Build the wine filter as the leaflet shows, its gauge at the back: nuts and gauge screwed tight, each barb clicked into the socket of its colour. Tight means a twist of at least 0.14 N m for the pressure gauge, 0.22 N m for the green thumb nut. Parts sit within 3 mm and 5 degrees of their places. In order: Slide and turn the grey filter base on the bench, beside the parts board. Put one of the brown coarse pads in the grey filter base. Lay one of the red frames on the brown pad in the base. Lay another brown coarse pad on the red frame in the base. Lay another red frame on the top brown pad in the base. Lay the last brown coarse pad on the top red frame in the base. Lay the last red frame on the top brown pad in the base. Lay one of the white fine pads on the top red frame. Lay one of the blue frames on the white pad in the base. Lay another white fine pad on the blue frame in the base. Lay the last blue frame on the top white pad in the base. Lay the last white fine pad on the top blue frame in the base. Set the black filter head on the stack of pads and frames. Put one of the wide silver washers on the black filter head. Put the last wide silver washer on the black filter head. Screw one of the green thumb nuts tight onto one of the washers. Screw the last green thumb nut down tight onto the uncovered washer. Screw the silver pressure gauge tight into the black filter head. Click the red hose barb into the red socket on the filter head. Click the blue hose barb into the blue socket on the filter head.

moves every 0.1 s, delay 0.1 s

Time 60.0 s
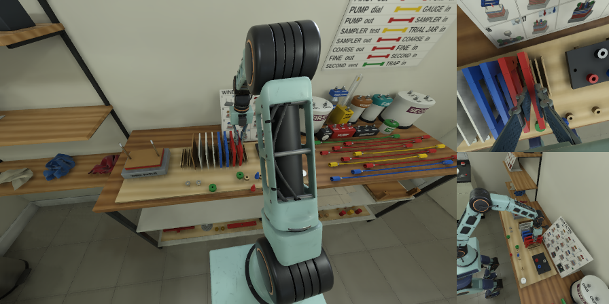C546 R515624394501600500599499511011e520512317

hold
hold
hold
R500492500
R500481500
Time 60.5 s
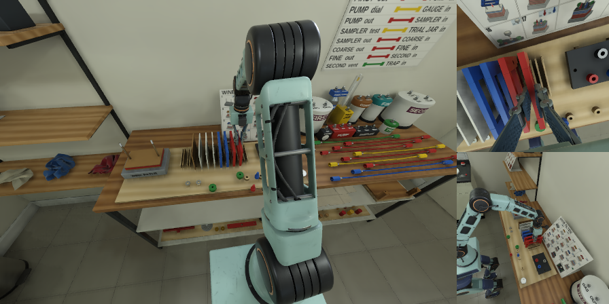C546 R515623394501600500599499511010e520512316

R499466500501499500500
R497454499
R493446498502498498500
R488447497504496496500
R478453494507493494500
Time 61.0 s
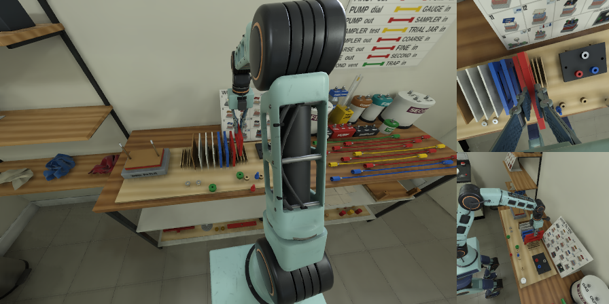C546 R512598393504600504599496515010e520505306

R468462491511490492500
R457475488515487489500
R450487486517485486500
R447496485518484485500
R445501485519483485500
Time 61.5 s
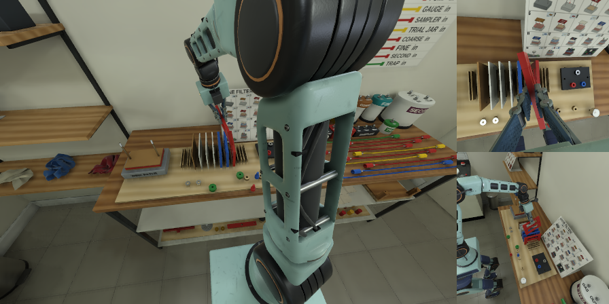C546 R489586387520592535589468533010e515499288

R444504484519483486500
R444506484519483486500
R445508485519483485500
R445508486518483485500
R444508485519482485500
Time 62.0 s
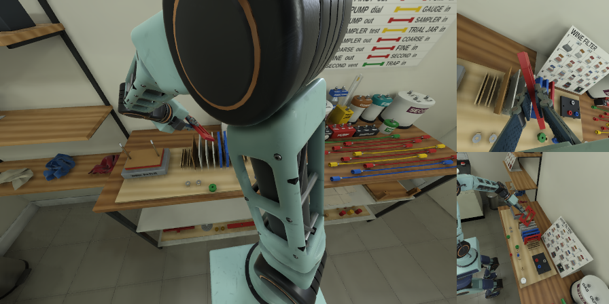C546 R458590378525565571562432540010e502501283

R445507485519483486500
R445507485519483486500e456519493
R444507486519483486500
R444508485519482485500
R446508485519483485500
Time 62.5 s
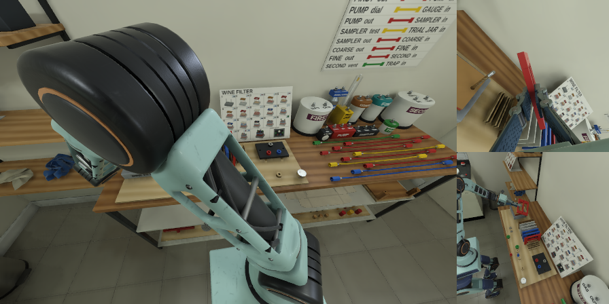C546 R428594370511529595528407525010e479513279

R446509485519483486500
R447511485518483486500
R456513488515486489500
R469516491511490492500
R483514496506494495500
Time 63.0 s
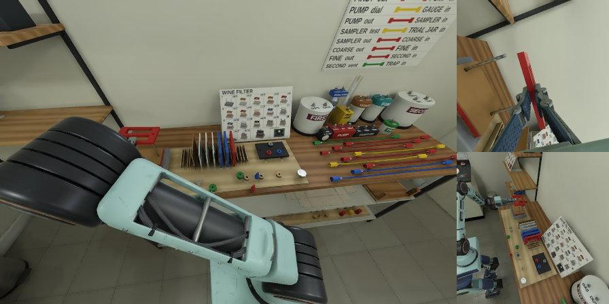C546 R402601362488499599503400500010e460530275

R493509499503497498500
R499504501
hold
hold
hold
R501503500
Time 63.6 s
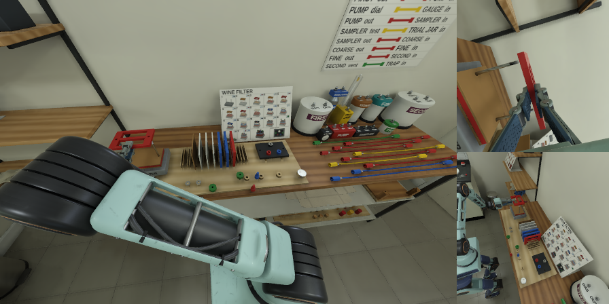C546 R400603362485497599501400497010e457533274

R501506500499500499500
R501508500
R501510500
R500513500
R500515500
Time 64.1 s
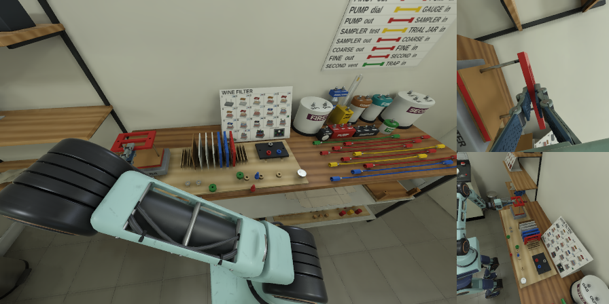C546 R400607362485498599501400498010e456536275

R500512500
R500509500
R500506500
hold
hold
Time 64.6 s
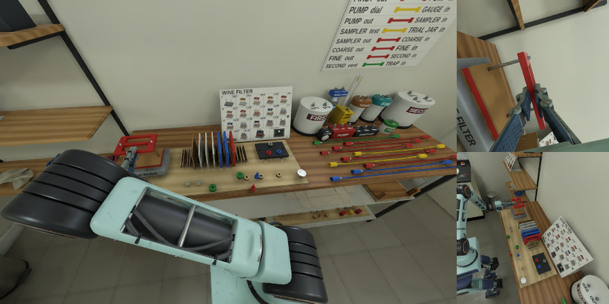C546 R400611362485496599501400496010e453540275

hold
R500501501
R499499501
R499499501
R499498500
R499499499
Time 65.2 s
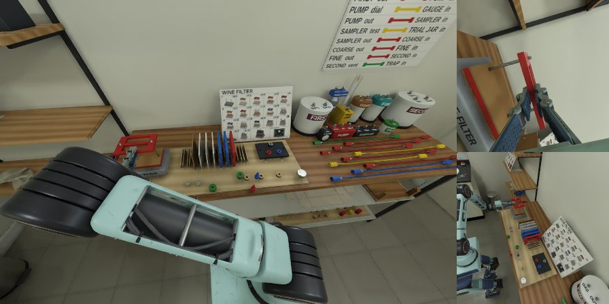C546 R400611362485498599500400498010e454538275

R500500498
R501501498
R502501499
R502501500
R501501501
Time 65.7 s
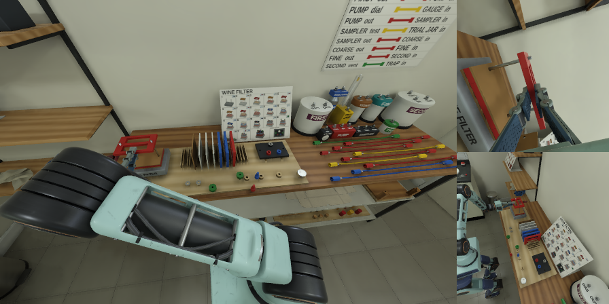C546 R400611362485498599501400498010e454538275

R500501502
R499500502
R498500501
R498500500
R499501499
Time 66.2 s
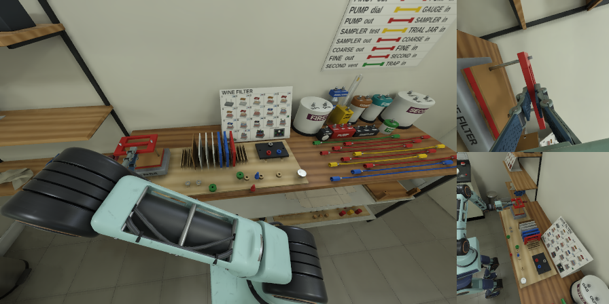C546 R400612362485498599501400498010e454539275

R501502499
hold
R501501500
hold
hold
R500506500
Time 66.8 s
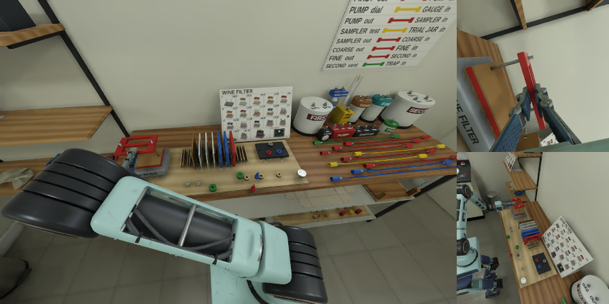C546 R400612362485498599501400498010e454539275

R500514500
R500524500
R500529500
R500525500
R500517500500500500514
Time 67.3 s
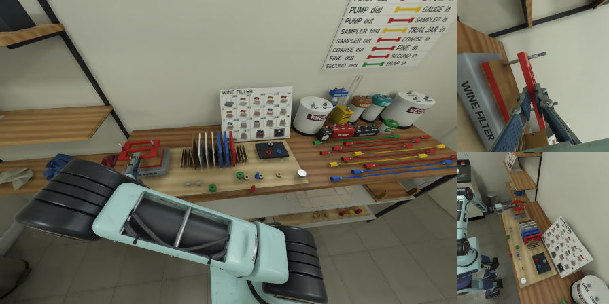C546 R400623362485498599500400498010e449548276

R500509500500500500513
hold
hold
hold
hold
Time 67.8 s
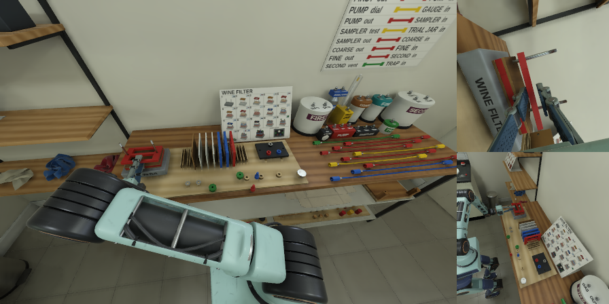C546 R400626362485497599501400498024e448550276

hold
hold
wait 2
R501501496
R502502491
R503502481
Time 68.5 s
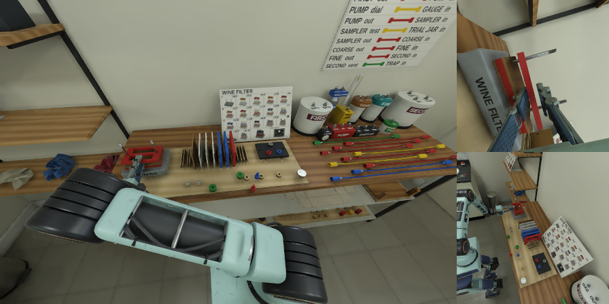C546 R400626361485498599501400498023e448550275

R504501474499501500494
R508496476496503503500
R514491483493506506500
R521484497488512509500
R526480510483516513500
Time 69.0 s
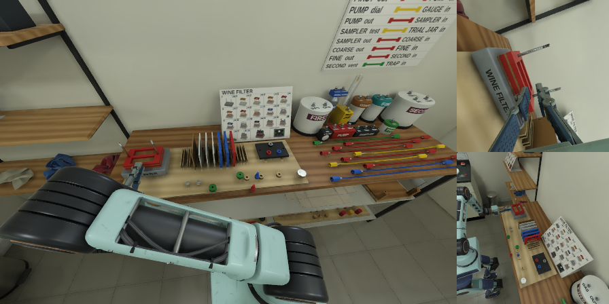C546 R407623351494508600509401508017e453541273

R529480518480518515500
R530484522479519516500
R529488523479520516500
R530491522479520516500
R530493522478520517500
